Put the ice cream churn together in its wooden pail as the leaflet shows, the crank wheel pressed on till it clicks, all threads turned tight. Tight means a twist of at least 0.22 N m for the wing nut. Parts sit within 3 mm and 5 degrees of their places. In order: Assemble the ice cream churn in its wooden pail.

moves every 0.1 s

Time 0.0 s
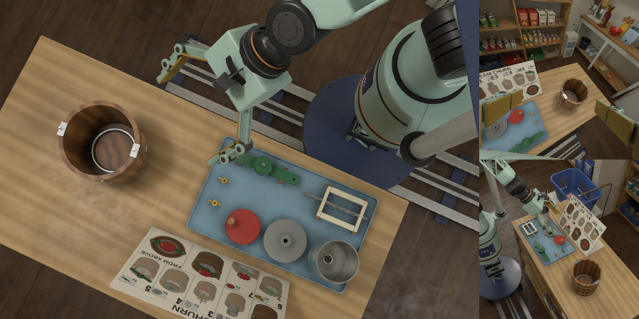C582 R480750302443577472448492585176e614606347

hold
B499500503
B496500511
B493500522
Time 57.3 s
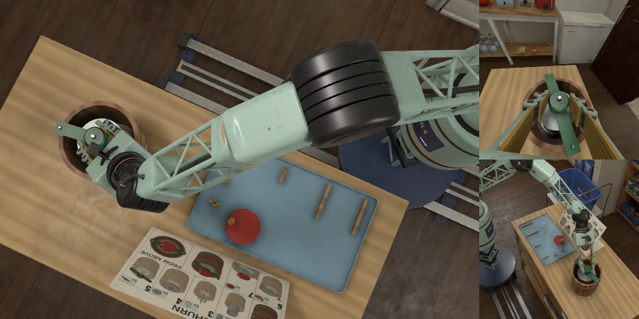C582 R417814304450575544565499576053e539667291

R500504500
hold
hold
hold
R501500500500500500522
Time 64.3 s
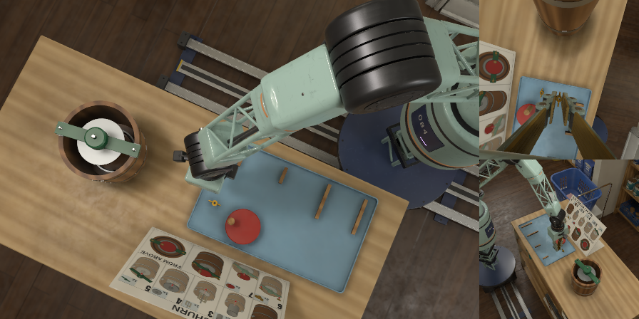C582 R488838286500600500534501594015e549654300

R469457507500495499500
R466459508500495500500
R463461509501495500500
R461463509501495500500
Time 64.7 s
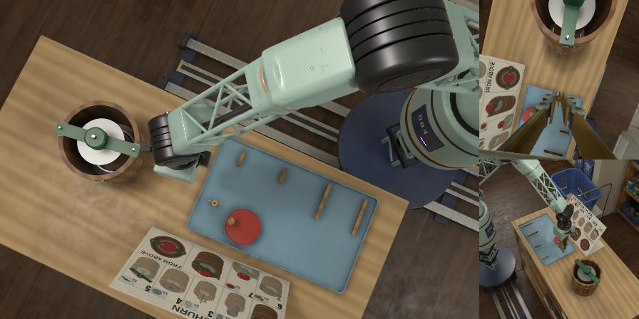C582 R473819289501600500526500597015e552649305

R459466510500495501500
R457468511500495501500
R455472511500495501500
R453478511500495501500
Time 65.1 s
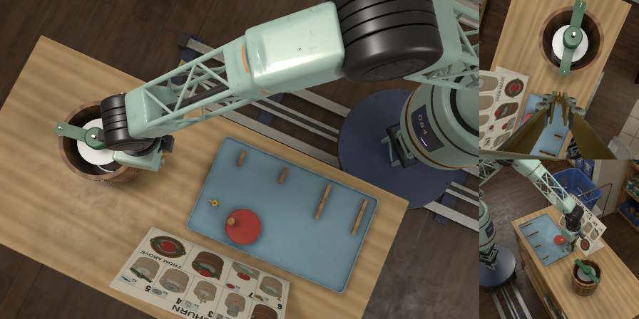C582 R454806294501600500519500598015e549652309

R457488510500496501500
R463499508500497502500
R474509506501498502500
R485513504501498502500
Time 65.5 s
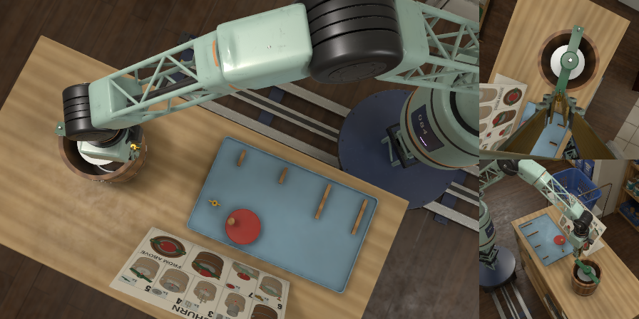C582 R440806298502600500514500599015e541660312

R494513501
R498510500
R500505500
hold
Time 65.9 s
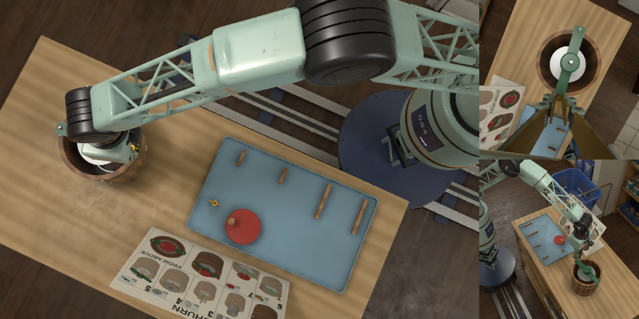C582 R440809298500600500513500599015e539662311

hold
R499500500
hold
hold
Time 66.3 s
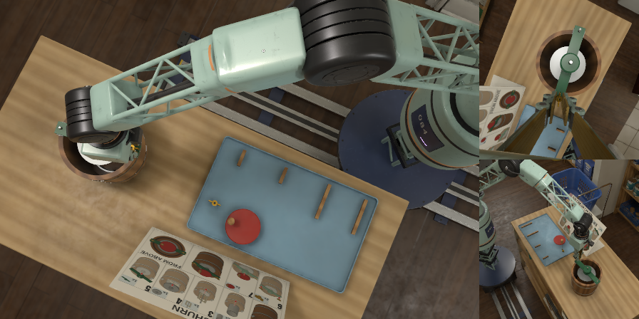C582 R439809298500600500514500599015e539662311

hold
R499505501
R499509501
R499510501
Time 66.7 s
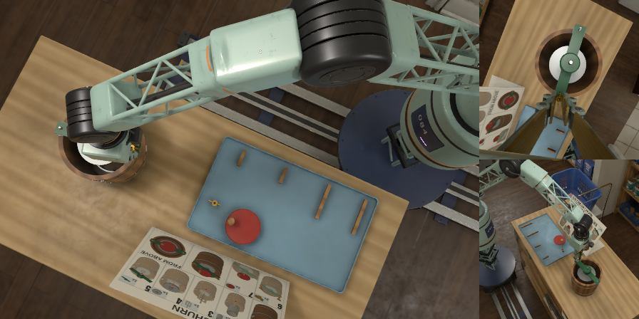C582 R439812298500600500514500599015e538663311

R500508501
R500507500
R500507500
R500505500
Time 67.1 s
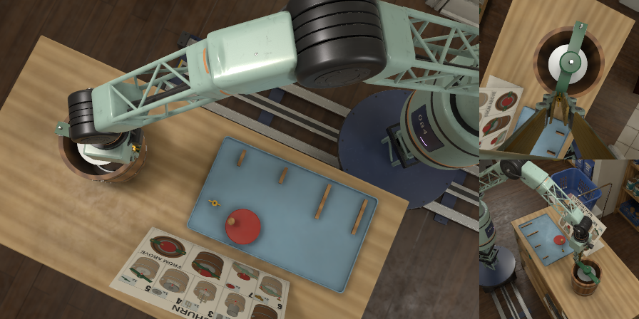C582 R439815299500600500514500599015e537665311

R500503500
hold
hold
R500501500500517500500
